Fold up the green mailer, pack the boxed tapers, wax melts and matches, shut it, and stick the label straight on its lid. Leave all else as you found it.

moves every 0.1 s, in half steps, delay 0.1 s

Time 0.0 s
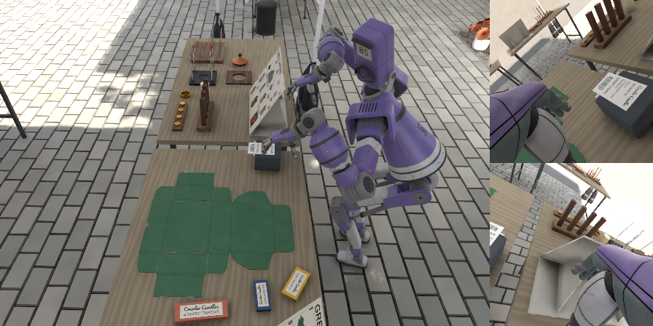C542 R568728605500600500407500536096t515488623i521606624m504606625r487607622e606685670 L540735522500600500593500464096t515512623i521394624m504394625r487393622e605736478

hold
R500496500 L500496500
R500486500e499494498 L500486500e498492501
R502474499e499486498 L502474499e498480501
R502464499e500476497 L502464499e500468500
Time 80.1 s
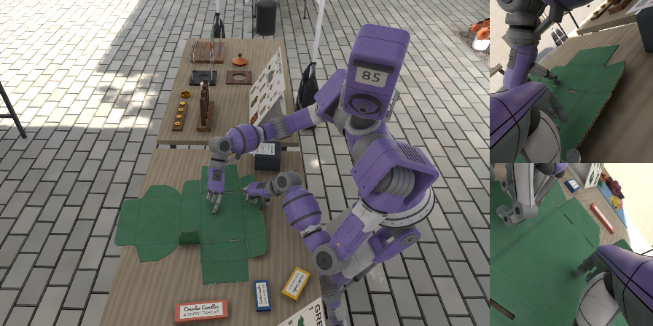C542 R476777496476597496509498400073t509486621i515604624m506544574r490540566e543734561 L517774493491599505591510459026t515481606i516423608m506456574r490460566e574751415

Lt497499498
hold
L485494498501500502500t497500498
L482480497502500506500e488492492
L479474497504500507500
Ri509488503 L483482496t497499498
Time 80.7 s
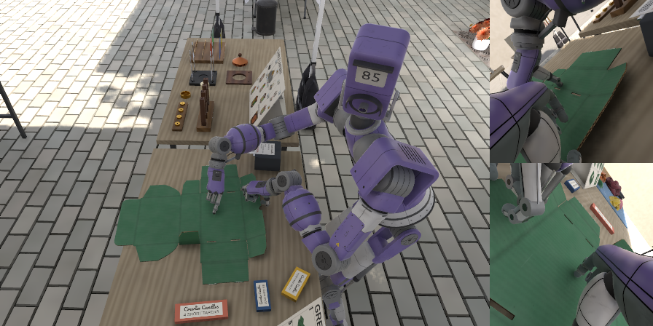C542 R476777496476597496509498400073t509486621i515604624m506544574r490540566e543734561 L515771493488599506590513459027t515482606i516423608m506456574r490460566e573751415

hold
Lt497500498
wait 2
Rt513506503 L483490496500500503500t498500498
L478482496502500506500
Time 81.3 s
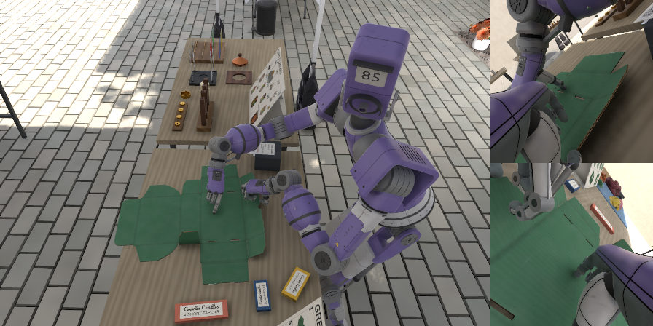C542 R476777496476597496509498400073t509486621i515604624m506544574r490540566e543734561 L515770493488599507590514459027t516482606i516423608m506456574r490460566e572750415

Ri509488504 L475478495504500507500
Rt514506502 L475480495502500506500t497500498
L480490496501500504500
L487498498
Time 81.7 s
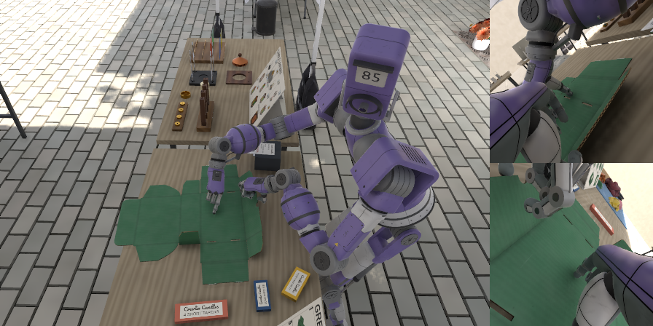C542 R476777496476597495509497400072t510486622i515602625m506544574r490540566e543734561 L511766493484598509590519460028t516483606i516423608m506456574r490460566e571750414

hold
Rt513505501i509488503 L490502498
Rt512505501
Rt510505501
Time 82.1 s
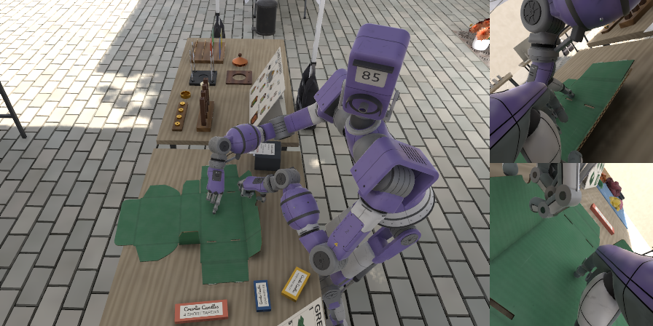C542 R476777496476597495509497400072t510487621i515603624m506544574r490540566e543734561 L511766493483598509590519460028t516483607i516423608m506456574r490460566e571750414

Rt506505501
Rt510505501 L476500491501500504500
Rt509505501 L456496480505500514500
Rt510505502 L439500463505500514500
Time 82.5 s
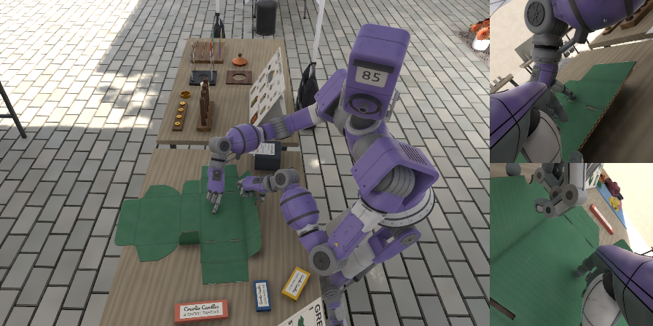C542 R476777496476597494509496400072t508487620i515603624m506544574r490540566e543734561 L507763491477597511588525460028t518483606i516423608m506456574r490460566e571749413

Rt506505502 L430510444500500503500
Rt510505502 L435506440499502496500t496500498
L441504435496500493500e476468457
Rt508505502 L448510434e483470456
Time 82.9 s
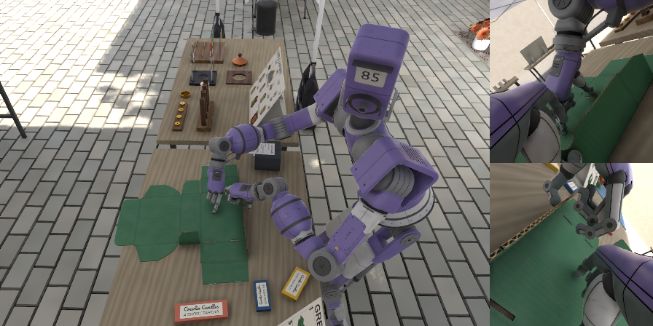C542 R476777496477597494509496400072t509487621i515603624m506544574r490540566e543735561 L496765480480598510589522460027t516482606i516423608m506456574r490460566e567744405

Rt510505502i510488503 L452516433499500498500t497500499e497476457
Rt508505502 L460518445
Rt509505502 L468518469t498501499
Rt505506502 L478514490
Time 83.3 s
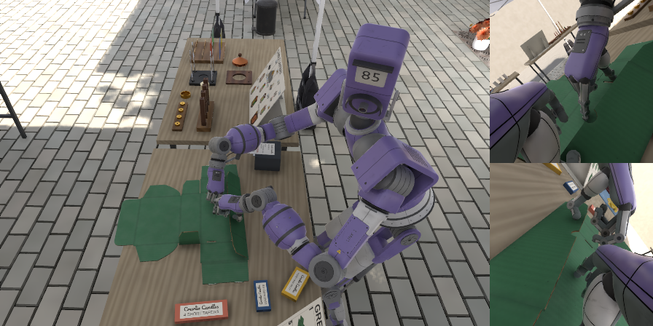C542 R476777496477597494509496400072t509486620i515603624m506544574r490540566e543734561 L488768470481598510589521460028t516483606i516423608m506456574r490460566e566740399

Rt509505502 L485510495t498501499
L503498495
Rt508505502 L533476495499502498500
Rt510505502 L556456491497504497500
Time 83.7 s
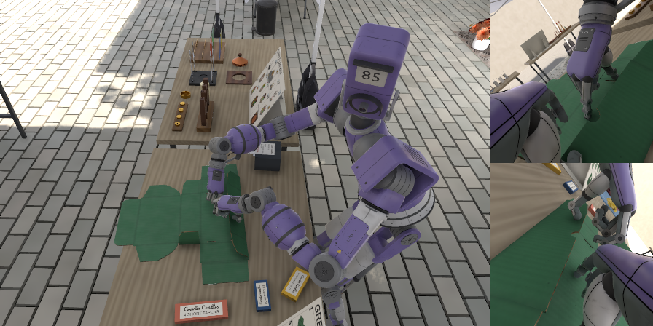C542 R476777496477597493509495400072t509486620i515603624m506544574r490540566e543735561 L491766470482598509589521459027t514482606i516423608m506456574r490460566e567740398

L564444479498506494500
Rt508506502 L548458479t500501499
Rt510505502 L522480489t501501500
Rt508506502 L503496497499502498500t502501500
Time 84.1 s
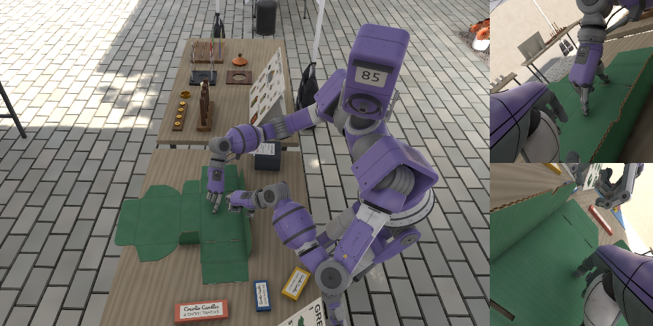C542 R476777496477597493509495400072t509486620i515603624m506544574r490540566e543735561 L502757466484598508588518457027t514482606i516423608m506456574r490460566e570738392

Rt509506502 L497500500
Rt505506502
Rt509506502
hold
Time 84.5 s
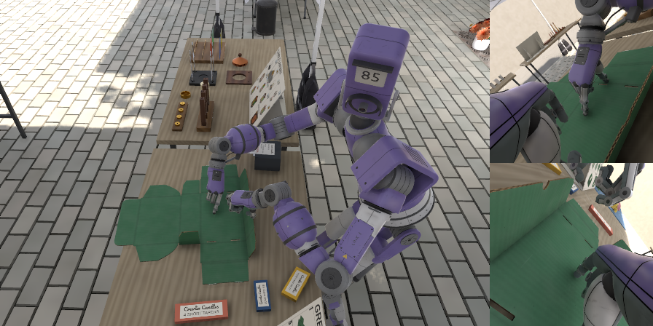C542 R476777496477597494509495400072t509486620i515603624m506544574r490540566e543735561 L502757466484598508588518456028t516483606i516423608m506456574r490460566e569738392

Rt508506503
Rt510506503
Rt508506502
Rt509506502
Rt505506502
Rt509505502
hold
Rt508506502
Rt510505502
Rt508506502
Rt509506503
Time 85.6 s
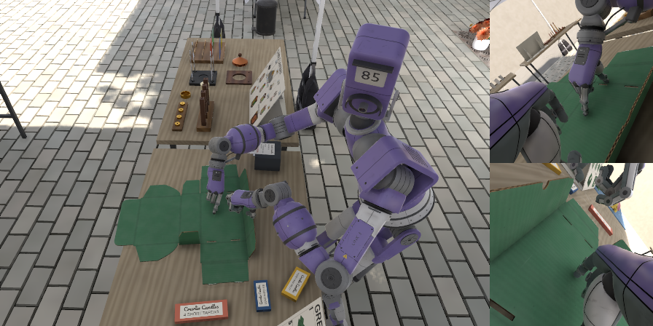C542 R476777496477597494509496400072t509486620i515603624m506544574r490540566e543735561 L502757466484598508588518456028t516483606i516423608m506456574r490460566e569738392

Rt505506502
Rt509506502
hold
Rt508506502
Rt510506502
Rt508506502
Rt509506503
Rt505506503
Rt509506502
Rt509506502 L507502508503498503500
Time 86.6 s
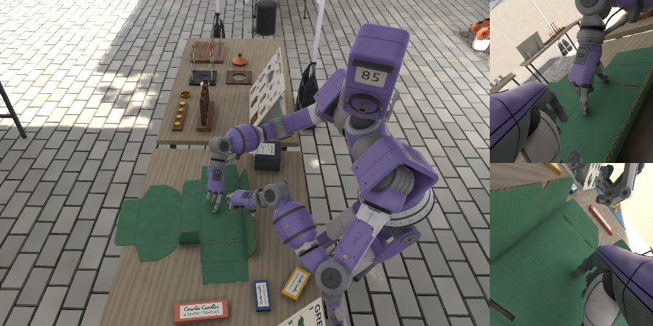C542 R476777496477597494508496400072t509486621i515603624m506544574r490540566e543734561 L502757466484598508588518456028t516483606i516423608m506456574r490460566e569738392

Rt508506502 L534498526505496512500
Rt509506502 L550506536507494518500
Rt507506502 L532534525508496512500
Rt509505502 L505556509503498503500e533516501
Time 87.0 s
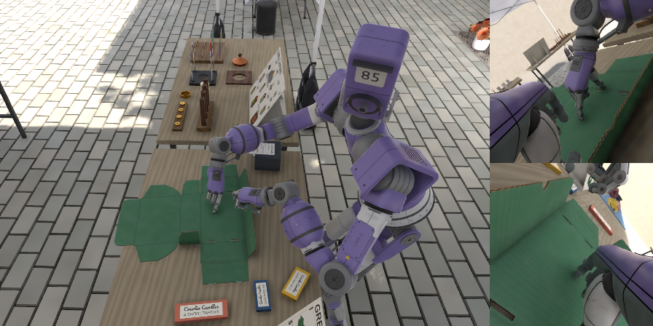C542 R476777496477597494509496400072t509486620i515603624m506544574r490540566e543735561 L509759472475596512587528460028t516483606i516423608m506456574r490460566e578744394

Rt505506502 L483550499e507504499
Rt509505502 L470530497499500496500
Rt509505503 L455502494499500496500
Rt508506503 L441488493498500494500
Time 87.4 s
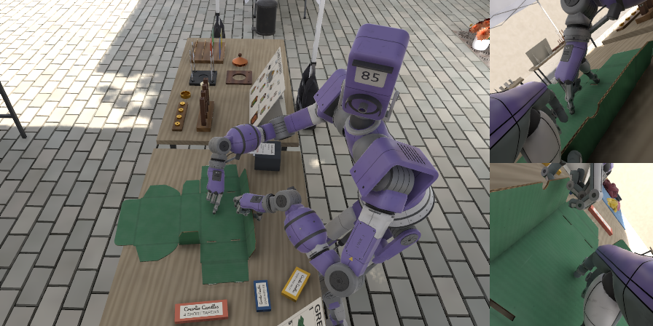C542 R476777496477597494508495400072t509486620i515603624m506544574r490540566e543735561 L505766472477597511588526460028t516483606i516423608m506456574r490460566e576743394

Rt509505502 L435496493496500493500
Rt507506502 L434508494496500493500
Rt509505502 L441518493
L452522494
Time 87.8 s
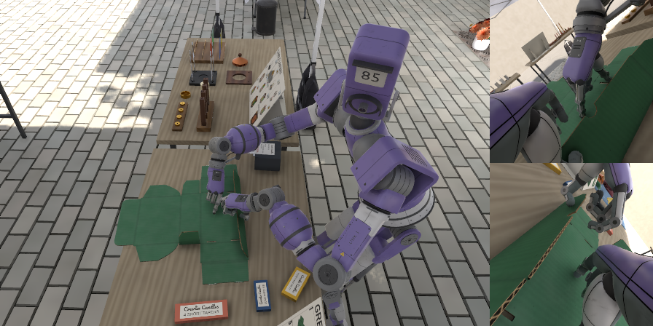C542 R476777496477597494508496400072t509486621i515603624m506544574r490540566e543735561 L492766470481598509589521460029t517484607i516423608m506456574r490460566e567740398

L464524495t499499500
L475520498
L482516497
L492512499t496496499
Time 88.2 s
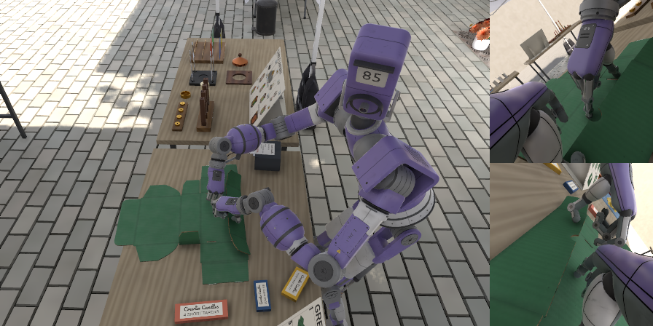C542 R476777496476597494508496400072t509486621i515603624m506544574r490540566e543735561 L487768470481598509589521460031t519486607i516423608m506456574r490460566e565740399

L506502500t495495499
L521490503t495495498
L531482505t495496498
L541480504t497497499e514500485
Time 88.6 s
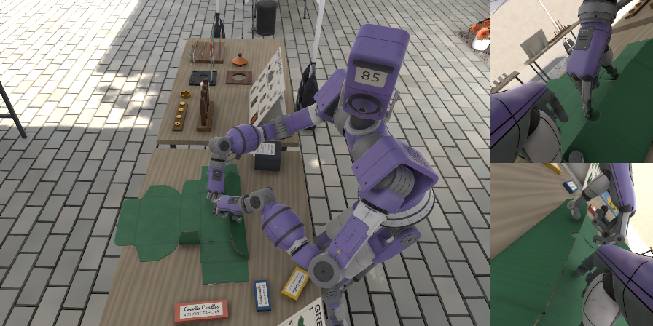C542 R476777496477597494508496400072t509486621i515603624m506544574r490540566e543735561 L491766470481598509589521460027t515482606i516423608m506456574r490460566e567741398

L561486506
L568488502500502497500t499500500
L548468485498506494500t501501500
L523452472496508493500
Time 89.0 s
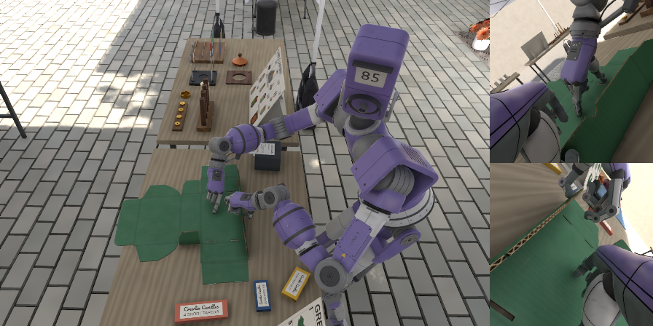C542 R476777496477597494508496400072t509486621i515603624m506544574r490540566e543735561 L503762470482598509589520459026t513481606i516423608m506456574r490460566e571740393

L506468479t501501501
Lt502502501
hold
hold
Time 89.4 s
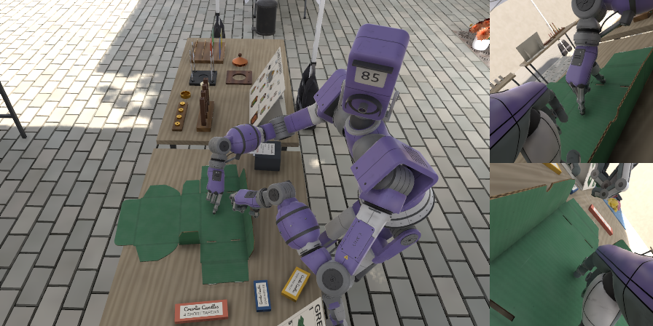C542 R476777496477597494509496400072t509486621i515603624m506544574r490540566e543735561 L505757467484598508588518456028t516483607i516423608m506456574r490460566e570738391

hold
hold
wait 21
R512544505 L510504457500502497500
R511544504 L523508411499504496500
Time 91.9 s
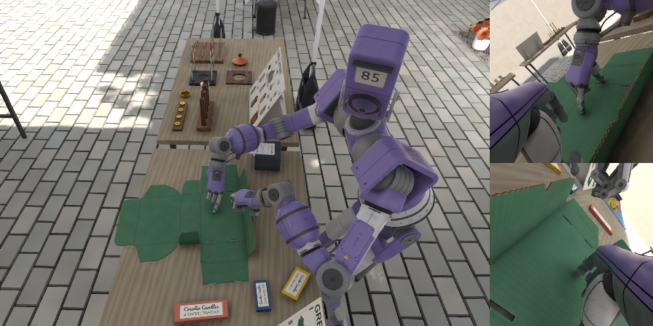C542 R476777496477597494509496400072t509486621i515603624m506544574r490540566e543735561 L505757466485598508588517456028t516483607i516423608m506456574r490460566e572737388

R511542504i509488503 L529510393499506496500e572444406
R511542504 L525516401497506497500
R508542503 L513544433499504498500
L498574464500504497500
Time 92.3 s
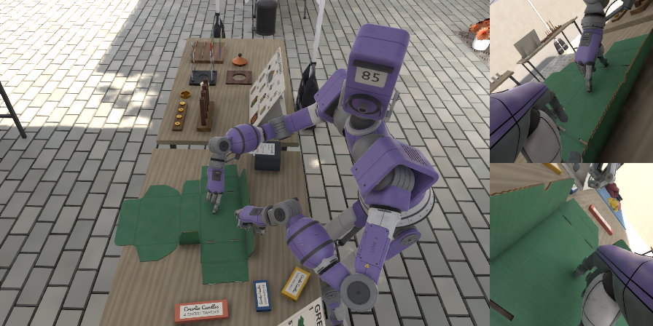C542 R476777496477597494509496400072t511486621i516602624m506544574r490540566e543734561 L511761444487599507586515452028t516483607i516423608m506456574r490460566e586727372

Rt508506502 L471572482501508502500
R510542505i507489503 L449548494503516503500
L433520508503526503500
L425496523503534503500
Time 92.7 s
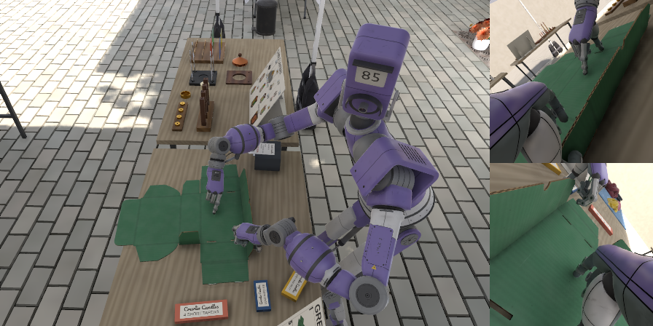C542 R476777496477597494509496401072t511486621i517603624m506544574r490540566e543734561 L502772442487599510580517442028t516483607i516423608m506456574r490460566e583728373

Ri506488503 L432484544501536502500
L448484562500538500500
L469490574500538500500
L489496581500538500500
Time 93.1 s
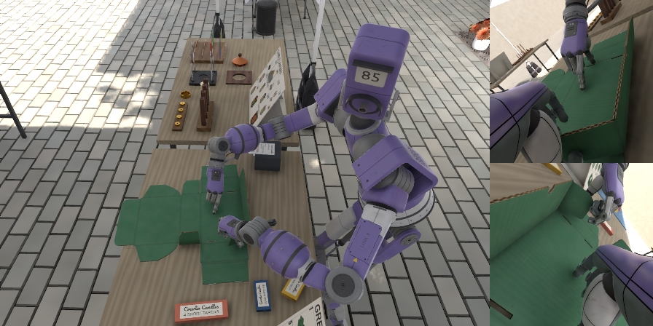C542 R475777496477597494509496401072t512486621i517603624m506544574r490540566e543734561 L491769455490598514560518422029t516484607i516423608m506456574r490460566e566726381

Ri505489503 L513504582500538500500
L533512580500538500500
L551520564500538500500t500499499
L559522549500536500500
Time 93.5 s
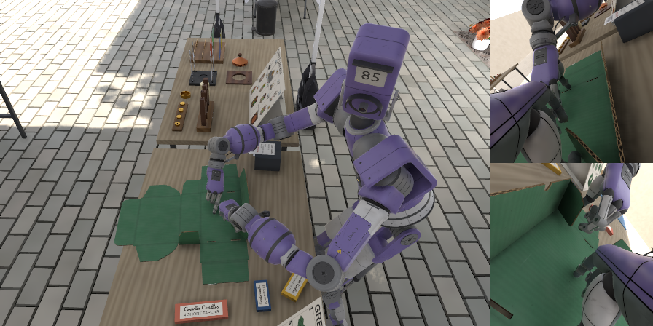C542 R476777496478597494509496401072t511486621i516603625m506544574r490540566e543734561 L498771471494598516536517408028t516483607i516423608m506456574r490460566e560728389

L541516528500522500500
Ri505489503 L509504508
L476480484502492499500
L452456463502484499500t501501500e489472481
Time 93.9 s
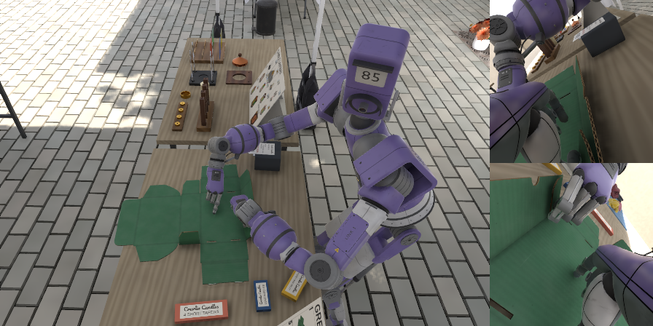C542 R476777496478597494510496401072t511486621i516603625m506544574r490540566e543734561 L502770474495598517529518406027t516482606i516423608m506456574r490460566e560729389

Ri505489503 L453448446500482500500
L463446439500480500500
L465438451500478500500
Ri504489503 L457438463499476498500t500497500i500503500
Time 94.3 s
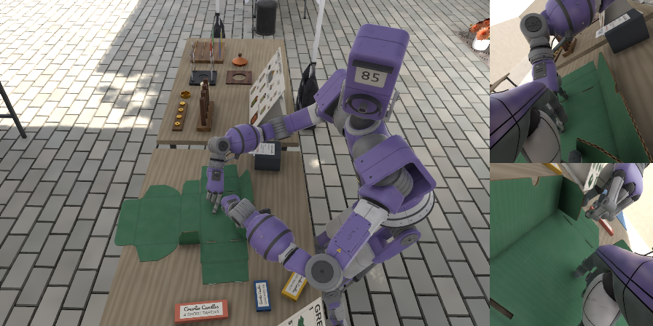C542 R476777496477597494510496401072t511486621i516603625m506544574r490540566e543734561 L493758462492598516542518411028t516483606i516423608m506456574r490460566e559722383

L437462470496484501500t501492500i501508500
L421494468491496502500i501504500
L414508469489502502500t500496499i500504499m500500499r500500499
L413510467487502503500t499503500i500502500m500501500r500500501
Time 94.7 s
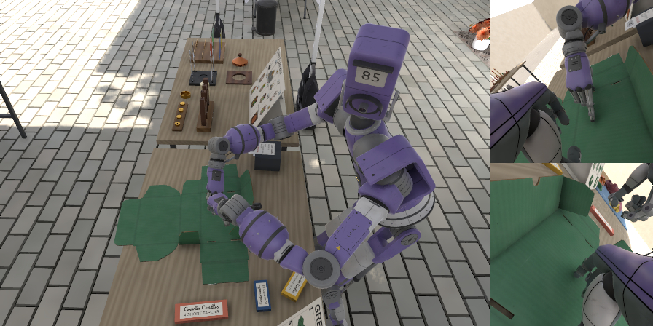C542 R476777496478597494510496401072t511486621i515603625m506544574r490540566e543734561 L480753456490599511548515413018t517476606i517429608m506456574r490460566e552717387

L413510467488502505500t500499500i500505500r500500501
L412510466488502505500
L413510467488500505500t501497500i501503500
Ri505489503 L420510469490500504500t501496500i500502500m500499500
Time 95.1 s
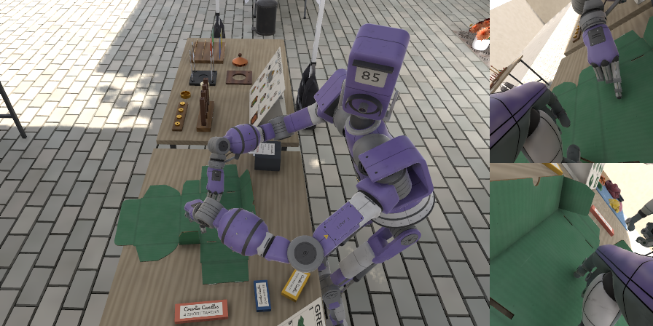C542 R476777496478597494510496401072t511486621i515603625m506544574r490540566e543734561 L462755449488599503546509412014t517475606i517434607m506457574r490460566e542713398

L449508481493500504500t500499500
L478504493t500493497i501507497m500500498r500500498
Lt500499500i500500501m499500500r500500499
Lt500498500i500502500
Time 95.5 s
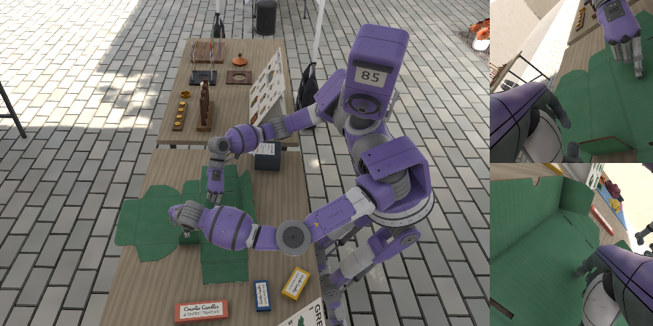C542 R476777496477597494510496401072t511486621i515603625m506544574r490540566e543734561 L453756445486599499546506411007t517470605i518438606m506457573r490460565e538710403

L497504500t500502501i499497501m500500501r500500501
hold
hold
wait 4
L497528500t500497500i500503500
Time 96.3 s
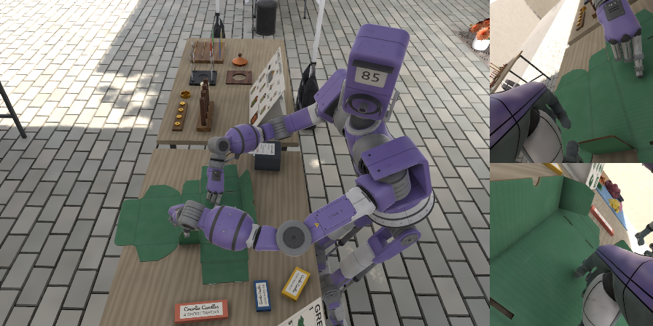C542 R476777496478597494510496401072t511486621i515603625m506544574r490540566e543734561 L453756445486599499546506411010t517471606i518435607m506457574r490460566e538710403

L496552501t500498500i500502500
L497558503t501493498i501507498m500500498r500500498
L497548503t500497500i500502500m500500501r500500501
L499530498t501496499i501504498m500500499r500500499
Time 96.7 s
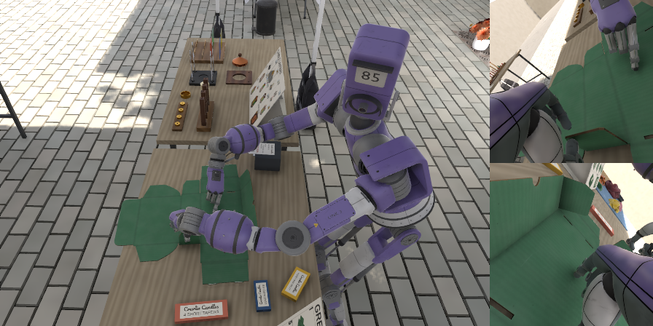C542 R476777496478597494510496401072t511486621i515603625m506544574r490540566e543734561 L453765446486599499546506411003t518467605i518440607m506457573r490460565e539714406

L499514498t500504501i500499501m500500502r500500501
Ri506489503 Lt500499499i500503499m500500502r500500499
Lt501493497i501508497m500499500r500500497
Lt502485493i503514493m500499498
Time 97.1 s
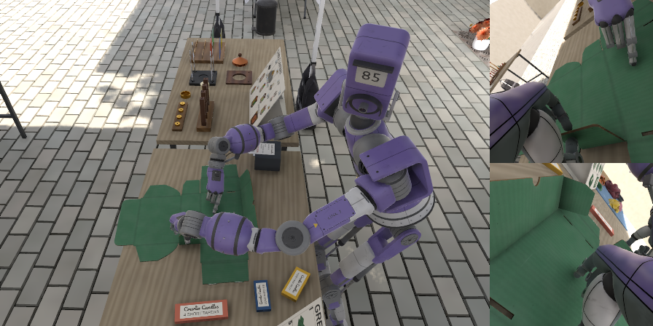C542 R476777496477597494510496401072t511486621i515603625m506544574r490540566e543734561 L453766446485599499546506411002t518466605i518442606m506457571r490460565e539714406

Lt502485493i503512493m500500497r500500497
Lt502484492i502511494m500500497r500500497
Lm500500497
Li502512494m500500497r500499497
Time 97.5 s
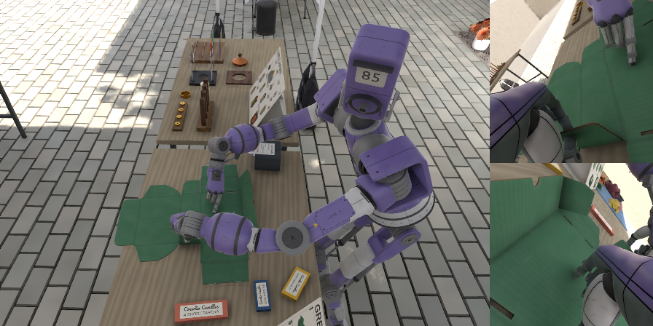C542 R476777496477597494510496401072t511486621i515603625m506544574r490540566e543734561 L453766446485599499546506411000t517463605i520446605m506456566r490460560e539714406

Lm500500497r500499497
hold
Lm500499498r500499498
hold
